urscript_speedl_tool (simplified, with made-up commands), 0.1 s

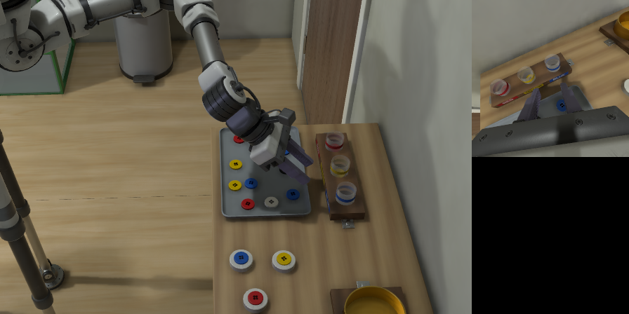R 137 905 847, 71 69 -16, -21 0 -98, 40. Base. Camera 975, 0 72 70, 100 0 0

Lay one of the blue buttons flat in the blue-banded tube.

speedl(in_tool([-0.086, 0.041, 0.011, 0.00, 0.00, 0.00]), a=5)
rq_move(161)
set_base([0.000, 0.000, 0.00])
